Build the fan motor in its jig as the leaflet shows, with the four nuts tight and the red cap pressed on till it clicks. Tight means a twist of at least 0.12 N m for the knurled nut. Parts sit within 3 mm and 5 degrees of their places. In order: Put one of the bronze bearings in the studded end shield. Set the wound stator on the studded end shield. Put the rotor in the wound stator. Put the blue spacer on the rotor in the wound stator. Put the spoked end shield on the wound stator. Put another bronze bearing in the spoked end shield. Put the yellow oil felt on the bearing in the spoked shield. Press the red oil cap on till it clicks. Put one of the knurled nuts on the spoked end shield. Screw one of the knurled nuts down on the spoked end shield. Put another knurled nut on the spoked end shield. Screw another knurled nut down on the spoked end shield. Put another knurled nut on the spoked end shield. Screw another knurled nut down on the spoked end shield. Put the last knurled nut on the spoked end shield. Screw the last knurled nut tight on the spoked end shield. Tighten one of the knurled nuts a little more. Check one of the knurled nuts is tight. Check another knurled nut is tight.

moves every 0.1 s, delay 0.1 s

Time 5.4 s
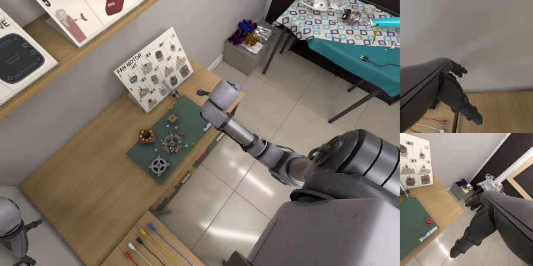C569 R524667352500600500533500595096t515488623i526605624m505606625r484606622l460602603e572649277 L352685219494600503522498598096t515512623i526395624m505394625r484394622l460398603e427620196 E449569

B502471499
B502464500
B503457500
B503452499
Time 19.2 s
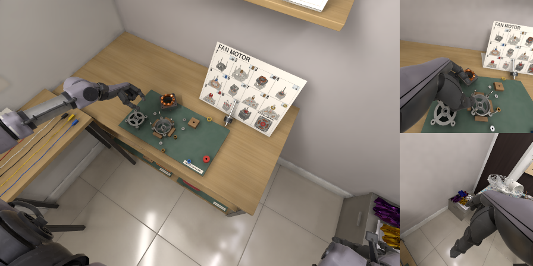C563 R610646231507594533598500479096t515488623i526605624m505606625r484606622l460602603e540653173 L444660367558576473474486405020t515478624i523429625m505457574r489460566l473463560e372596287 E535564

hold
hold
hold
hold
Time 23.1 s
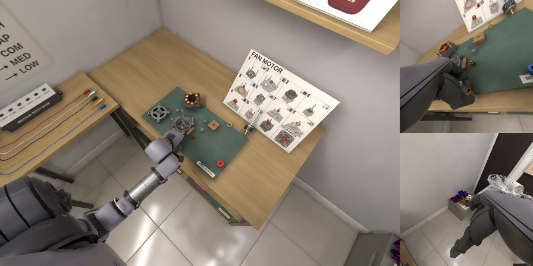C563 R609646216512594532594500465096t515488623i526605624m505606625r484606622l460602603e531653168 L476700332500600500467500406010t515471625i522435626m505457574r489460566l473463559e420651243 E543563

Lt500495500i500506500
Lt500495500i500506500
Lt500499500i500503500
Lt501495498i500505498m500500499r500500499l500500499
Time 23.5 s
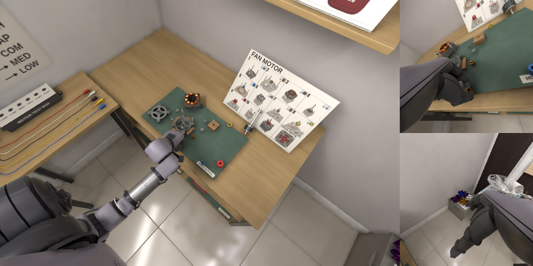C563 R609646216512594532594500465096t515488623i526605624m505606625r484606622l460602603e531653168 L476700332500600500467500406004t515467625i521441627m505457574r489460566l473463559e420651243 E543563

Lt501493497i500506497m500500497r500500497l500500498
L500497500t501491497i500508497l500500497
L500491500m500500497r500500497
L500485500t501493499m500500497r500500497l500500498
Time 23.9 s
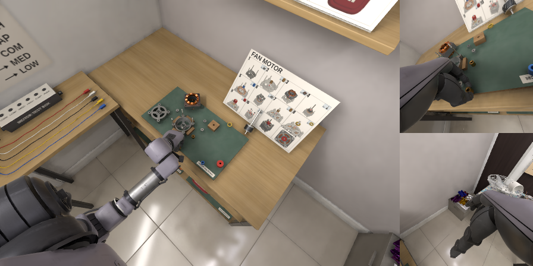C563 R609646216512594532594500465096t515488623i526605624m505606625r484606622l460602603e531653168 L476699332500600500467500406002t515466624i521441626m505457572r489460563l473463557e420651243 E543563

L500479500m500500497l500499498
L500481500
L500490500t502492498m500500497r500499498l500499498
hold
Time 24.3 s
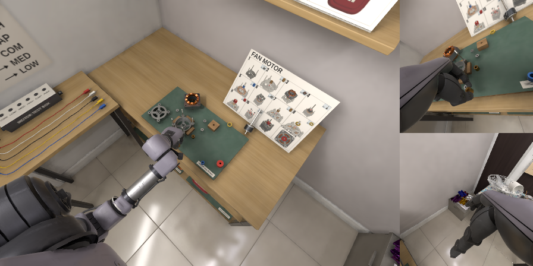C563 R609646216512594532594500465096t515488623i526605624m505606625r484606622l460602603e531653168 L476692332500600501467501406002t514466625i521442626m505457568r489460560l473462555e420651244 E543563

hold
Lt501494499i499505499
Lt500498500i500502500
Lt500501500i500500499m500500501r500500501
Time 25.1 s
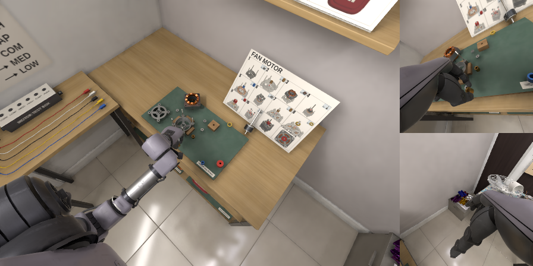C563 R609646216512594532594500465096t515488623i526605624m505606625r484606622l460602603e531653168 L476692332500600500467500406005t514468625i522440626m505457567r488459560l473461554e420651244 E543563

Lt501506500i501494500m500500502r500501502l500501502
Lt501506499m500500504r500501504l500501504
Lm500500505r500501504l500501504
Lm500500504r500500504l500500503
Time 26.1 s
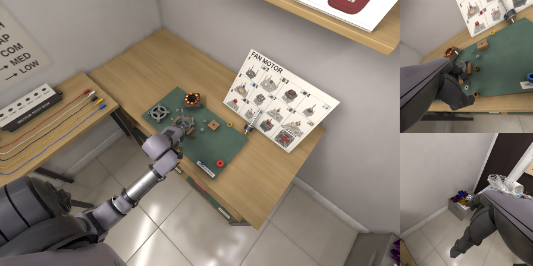C563 R609646216512594532594500465096t515488623i526605624m505606625r484606622l460602603e531653168 L476692332500600500467500406014t515474624i522434626m505457574r489460566l473462559e420651244 E543563

L512480511500514500500
L517482517500517500500
L520491518500517500500
L522497519500517500500
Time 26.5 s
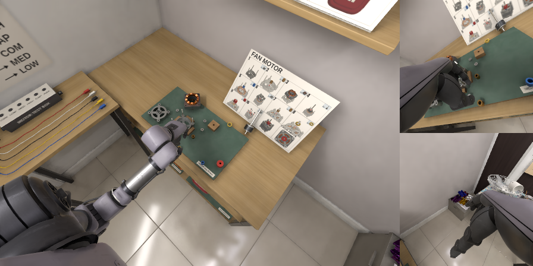C563 R609646216512594532594500465096t515488623i526605624m505606625r484606622l460602603e531653168 L482685338500600501448500414014t515474624i522434626m505457574r489460566l473462559e420651255 E543563

L522501520500517500500
L519509518500517500500
L516515515500516499500
L509512508500510499500
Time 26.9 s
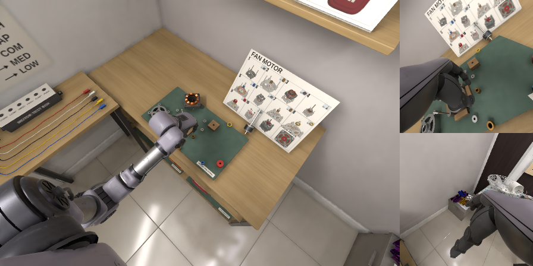C563 R609646216512594532594500465096t515488623i526605624m505606625r484606622l460602603e531653168 L491688346499600501428500430014t515474624i522434626m505457574r489460566l473462559e425651266 E543563

hold
hold
hold
L500510501500500500500
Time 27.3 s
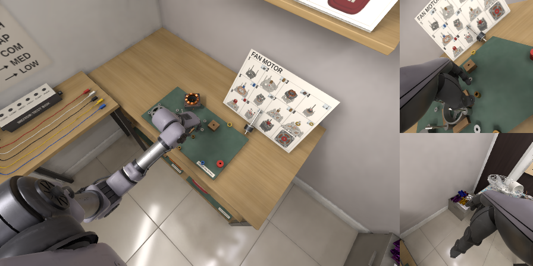C563 R609646216512594532594500465096t515488623i526605624m505606625r484606622l460602603e531653168 L492690347500600501424501435014t515474624i522434626m505457574r489460566l473462559e425650267 E543563

L499519501
L499520500
L500516500
L500513501
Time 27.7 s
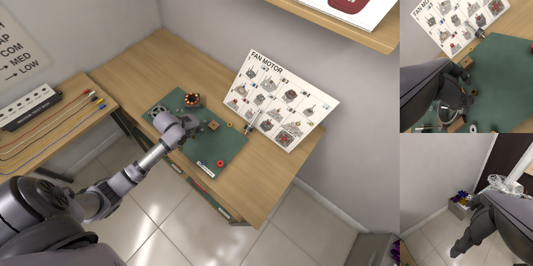C563 R609646216512594532594500465096t515488623i526605624m505606625r484606622l460602603e531653168 L492697347500600500424500435014t515474624i522434626m505457574r489460566l473462559e427651266 E543563

L500510500
L500506500
hold
L500500500
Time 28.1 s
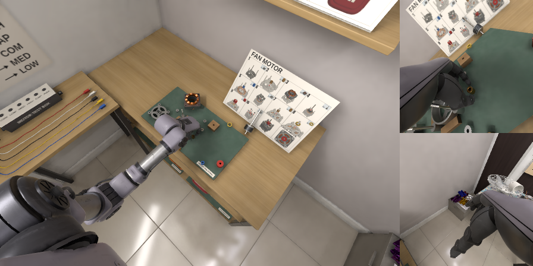C563 R609646216512594532594500465096t515488623i526605624m505606625r484606622l460602603e531653168 L492700347500600501424500435014t515474624i522434626m505457574r489460566l473462559e427651266 E543563

hold
Lt500499500i500503500
Lt500496500i499506500
hold
Lt500496500i500506499
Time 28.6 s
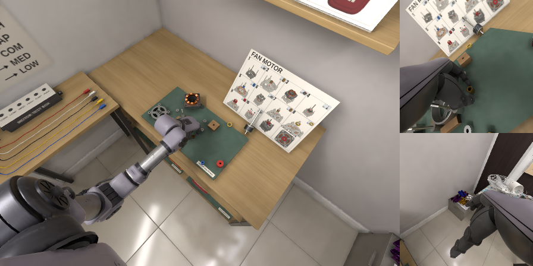C563 R609646216512594532594500465096t515488623i526605624m505606625r484606622l460602603e531653168 L492700347500600501424501435010t515472624i522438626m505457574r489460566l473462559e427651266 E543563

Lt500496500i500506499
Li500505500
L500499500t500500499i500501500
L500494500t501496499i500504498m500500499r500500499l500500499
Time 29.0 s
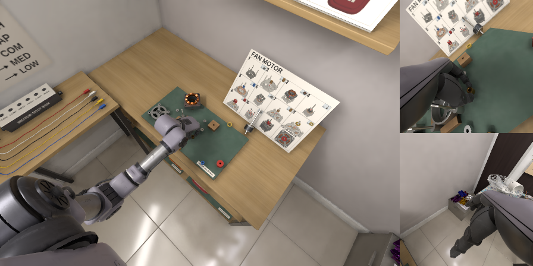C563 R609646216512594532594500465096t515488623i526605624m505606625r484606622l460602603e531653168 L492700347500600501424501435005t515469624i521442626m505457574r489460566l473462559e427651266 E543563

L500488500t501495499m500500497r500500497l500500497
L500481500t501494499i500505498
L500478500m500500497r500500497
L500485500m500500497r500500497l500500498
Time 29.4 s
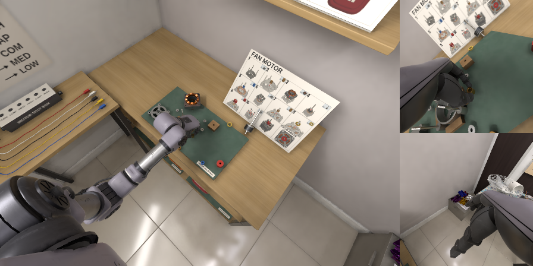C563 R609646216512594532594500465096t515488623i526605624m505606625r484606622l460602603e531653168 L492694347500600501424501435004t515469624i521443625m505457571r489460563l473462557e426650267 E543563

Lm500500497
Lm500500497r500499498l500499498
hold
L499496501500499500500
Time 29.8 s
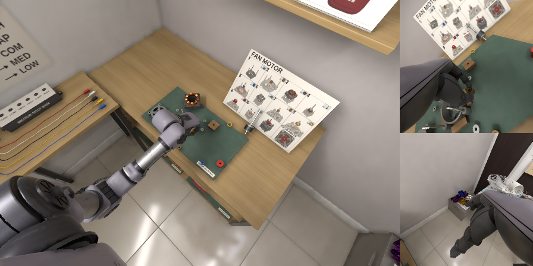C563 R609646216512594532594500465096t515488623i526605624m505606625r484606622l460602603e531653168 L492692347500600501424500435004t515469624i521443625m505457567r488459560l473462555e425650267 E543563

L497479505500492500500
L493462509500485500500
L488461516500481500500
L482472523499481500500
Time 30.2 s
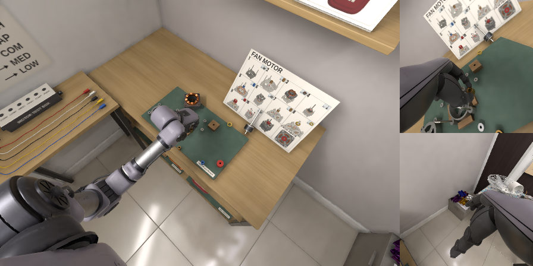C563 R609646216512594532594500465096t515488623i526605624m505606625r484606622l460602603e531653168 L490681350500600501435501424004t515469624i521443625m505457567r488459560l473461554e424649270 E543563

L475483531500481500500
L473494534500482501500
L482500522500489501500
L494500508
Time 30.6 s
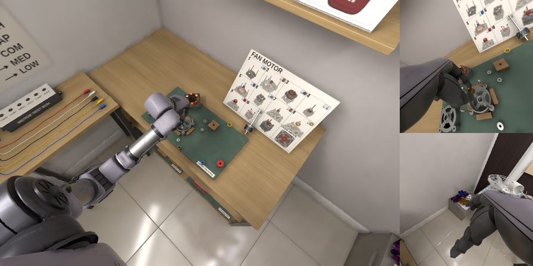C563 R609646216511594532594500465096t515488623i526605624m505606625r484606622l460602603e532653168 L481675361500600500456500410004t515469624i521443625m505457567r488459560l473461554e420646278 E543563

hold
hold
L501508500t501493498i500506498r500500499
L501517500t501488497i499512496m500499499l500499499
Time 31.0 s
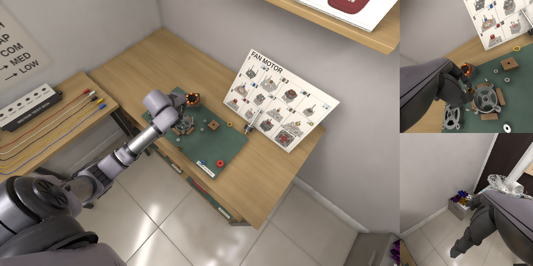C563 R609646216512594532594500465096t515488623i526605624m505606625r484606622l460602603e531653168 L479675364500600500459500409004t515469624i521443625m505457567r488459560l473461554e419645279 E543563

L501521499t502484495i499516494m500499498r500499498l500499498
L500521499m500499498r500499498
L500523500t504484495i499516493m500499497r500499498l500499498
L500523500
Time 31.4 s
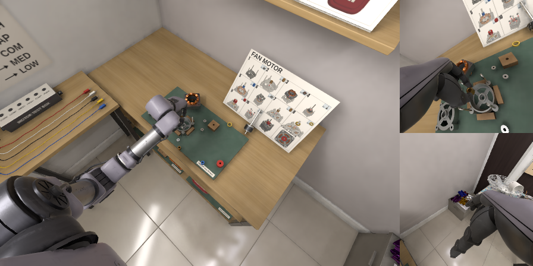C563 R609646216512594532594500465096t515488623i526605624m505606625r484606622l460602603e531653168 L479683363499600500459500409003t513467624i521444625m505455565r488458558l472461553e421647277 E543563

L500523499
L500520500
L500517500
L500512500
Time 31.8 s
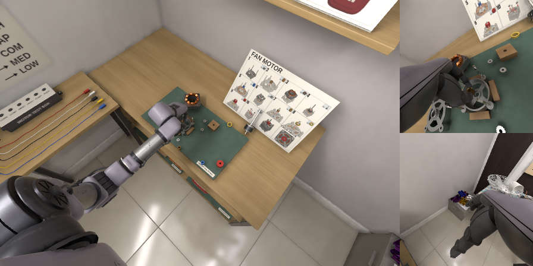C563 R609646216512594532594500465096t515488623i526605624m505606625r484606622l460602603e531653168 L479694363499600500459500409003t513468624i521444625m505455563r488457557l472460551e424648274 E543563

L500506500
hold
hold
hold
hold
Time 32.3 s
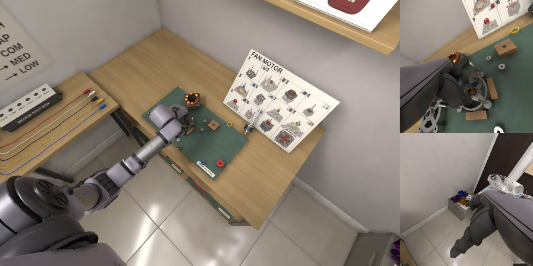C563 R609646216512594532594500465096t515488623i526605624m505606625r484606622l460602603e531653168 L479696363500600500459500409003t513468624i521444625m505455563r488457557l472460551e424649273 E543563

L500500500
L501501501
L501503501t506483495r500500499
L501504500
L500505500
L500505500
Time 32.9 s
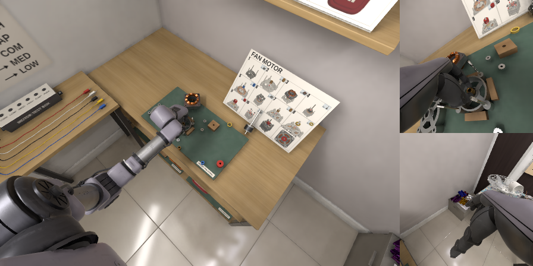C563 R609646216512594532594500465096t515488623i526605624m505606625r484606622l460602603e531653168 L480697363499600500459500409003t515468624i521444625m505455563r488457556l472460551e425649273 E543563

hold
hold
L500500500
hold
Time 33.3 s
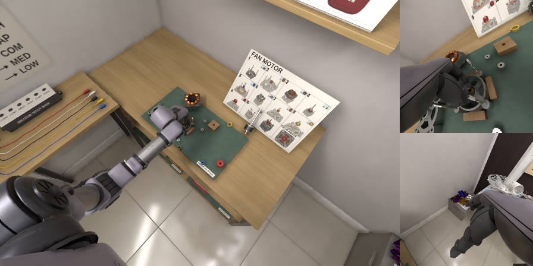C563 R609646216512594532594500465096t515488623i526605624m505606625r484606622l460602603e531653168 L480698363499600500459500409004t515468624i521444625m505455563r488457556l472460551e425649273 E543563

Lt503487496i499511496
Lt501496499i500504499
Lt500501500i500499500
hold
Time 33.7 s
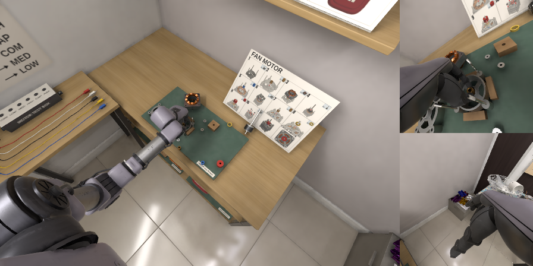C563 R609646216512594532594500465096t515488623i526605624m505606625r484606622l460602603e531653168 L480698363500600500459500409005t515469624i521443625m505455563r488457556l472460551e425649273 E543563

Lt500501500
Li500499500
Lt500503500i500497500
Lt501505500i501493500m500501503r500501503l500501502
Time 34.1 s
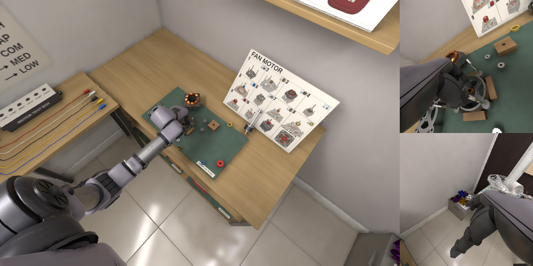C563 R609646216512594532594500465096t515488623i526605624m505606625r484606622l460602603e531653168 L480698363500600500459500409008t515471624i522441625m505455563r488457556l472460551e425649273 E543563

Lm500501506r500502506l501502505
Lt500501500r500502508l501502506
Lt500499500m500500506
Lt500498500m500500505r500500504l500501503
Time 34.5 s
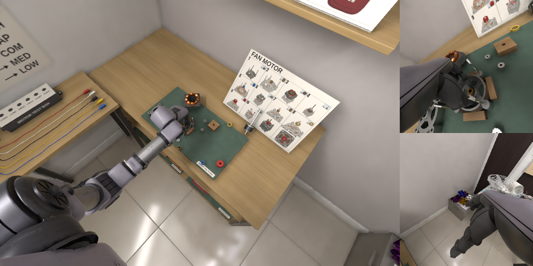C563 R609646216512594532594500465096t515488623i526605624m505606625r484606622l460602603e531653168 L480698363500600500459500409014t515474624i522435625m505456569r489460563l473462557e425649273 E543563

Lm500501504r500500502
Lm500501503l500500502
Lr500500501
L500499500m500500501
L500492500
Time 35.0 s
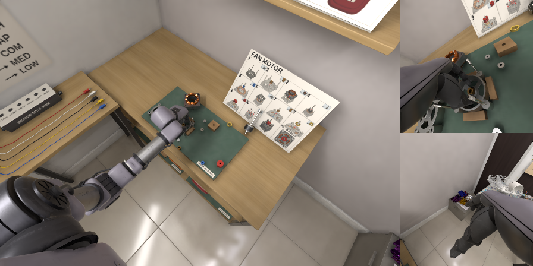C563 R609646216512594532594500465096t515488623i526605624m505606625r484606622l460602603e531653168 L480698363500600500459500409012t515473624i522435625m505457574r489460566l473462560e425649273 E543563

L500483500
L500473500
L500466500
L500462501
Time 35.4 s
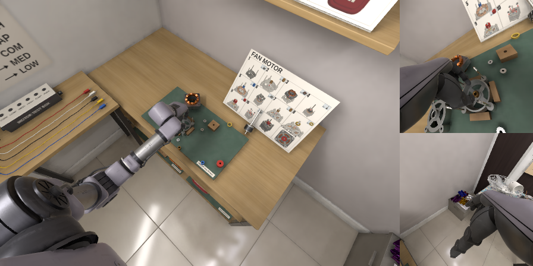C563 R609646216512594532594500465096t515488623i526605624m505606625r484606622l460602603e531653168 L480688363500600501459500409012t515473624i522435625m505457574r489460566l473462560e422648275 E543563

L500463501
L500477500
hold
hold
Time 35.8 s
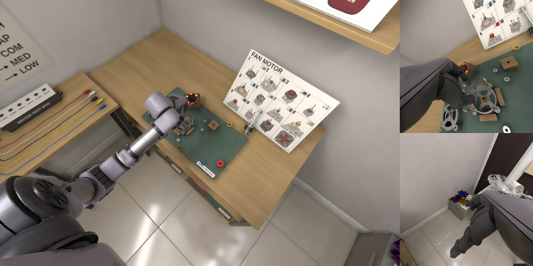C563 R609646216512594532594500465096t515488623i526605624m505606625r484606622l460602603e531653168 L480677363500600501459500409012t515473624i522435625m505457574r489460566l473462560e420646278 E543563

hold
Li500499500
Lt499504501i501494502m500500504r500501501
L500500500t499516502i502482503m500496520r500502514l500502505
Lt500529501i503469501m500475542r500492537l500499526
Lt500533498i503468497m500452543r497456553l496475546
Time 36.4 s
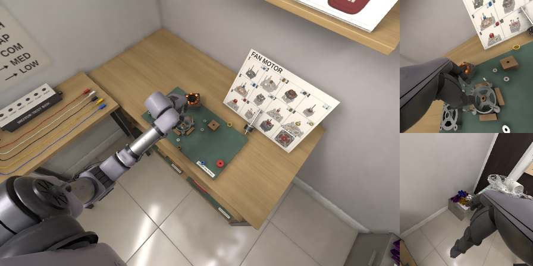C563 R609646216512594532594500465096t515488623i526605624m505606625r484606622l460602603e531653168 L480677363500600500459500409028t514482626i523422628m505456588r489462575l473464563e420646279 E543563

Lt501524497i502479496m500443528r495439540l489445540
Lt500513497m500466510r496449517l488442517
Lm500481501r497471500
Lm500493499r499488498l496484494
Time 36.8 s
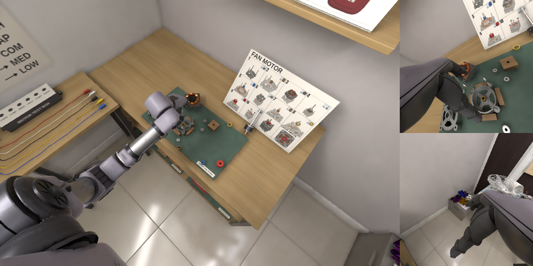C563 R609646216512594532594500465096t515488623i526605624m505606625r484606622l460602603e531653168 L480677363500600500459500409096t515511623i526395625m505400626r485402623l463409608e420646279 E543563

L500500502500499499500l498492496
L502500514499494495500
L503500527497489492500
L504499533497488490500
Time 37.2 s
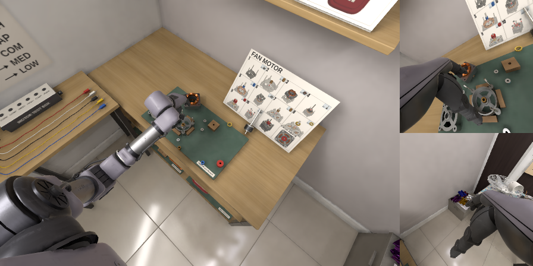C563 R609646215512594532594500465096t515488623i526605624m505606625r484606622l460602603e531653168 L480678368505600499464501407096t515512623i526395625m505394625r484394622l460398603e421645283 E543563

L504499534497487490500
L504500533497486490500
L504501533498487490500
L503503531499487490500
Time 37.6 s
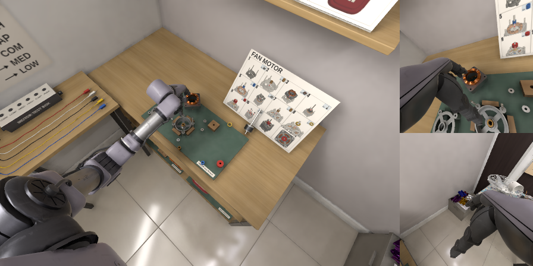C563 R609646216512594532594500465096t515488623i526605624m505606625r484606622l460602603e531653168 L483677382520598496484499401096t515512623i526395625m505394625r484394622l460398603e427641292 E543563

L503506530499486489500
L504512527500486489500
L504517523501488491500
L502512512502493495500
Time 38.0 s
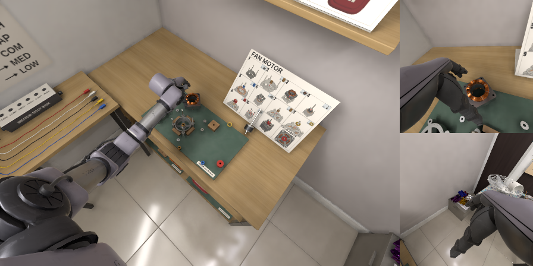C563 R609646216512594532594500465096t515488623i526605624m505606625r484606622l460602603e531653168 L485681395536593500503499400096t515512623i526395624m505394625r484394622l460398603e433639296 E543563

L500505503502497498500
hold
hold
L506511499
